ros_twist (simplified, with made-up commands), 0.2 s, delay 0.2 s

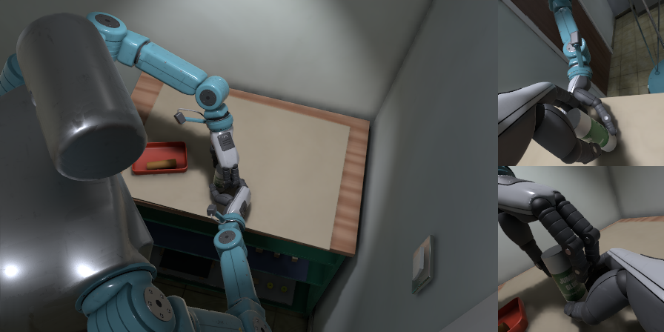R 446 132 30, -12 91 -40, 99 13 0, 27, tips 16 25 124, 22 66 125, 5 69 125. L 447 129 80, 0 1 -100, 0 100 1, 48, tips 15 -15 124, 24 -78 125, 7 -78 126. Base. Camera 56 -473 1201, 34 44 -83, 87 -49 10

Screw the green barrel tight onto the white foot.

right_twist: {linear: {x: 0.000, y: 0.000, z: -0.004}, angular: {x: -0.01, y: 0.02, z: -0.52}}
right_gripper: {position: 0.012}
right_thumb: {thumb_x: 0.000, thumb_y: 0.000, thumb_z: 0.000}
right_index: {index_x: 0.000, index_y: 0.000, index_z: 0.000}
right_middle: {middle_x: 0.000, middle_y: 0.000, middle_z: 0.000}
left_twist: {linear: {x: 0.001, y: 0.001, z: -0.002}, angular: {x: -0.01, y: 0.00, z: 1.42}}
left_gripper: {position: 0.037}
left_thumb: {thumb_x: 0.000, thumb_y: -0.025, thumb_z: 0.000}
left_index: {index_x: 0.000, index_y: 0.020, index_z: 0.000}
left_middle: {middle_x: 0.000, middle_y: 0.025, middle_z: 0.000}
cmd_vel: {linear: {x: 0.000, y: 0.000}, angular: {z: 0.00}}
